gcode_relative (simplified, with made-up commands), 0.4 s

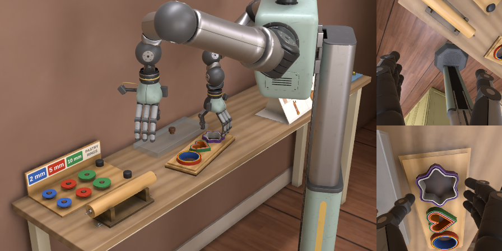R 318 -354 888, 0 1 -100, -94 34 0, 86, tips 0 -53 145, 23 51 147, 0 51 147, -23 52 147. L 430 224 1163, 0 0 -100, 0 -100 0, 126, tips 0 76 145, 23 -74 147, 0 -74 147, -23 -74 147. Base. Camera 29 1677 1879, 17 -89 -43, -98 -19 0

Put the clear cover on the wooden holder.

T1 G91 G1 X54.2 Y-0.8 Z12.5 A-0.4 B0.0 C-1.8 S62.9
T1 M100 (thumb) 0.0 6.5 0.0
T1 M100 (index) 0.0 -12.4 0.0
T1 M100 (middle) 0.0 -7.8 0.0
T1 M100 (ring) 0.0 -12.1 0.0
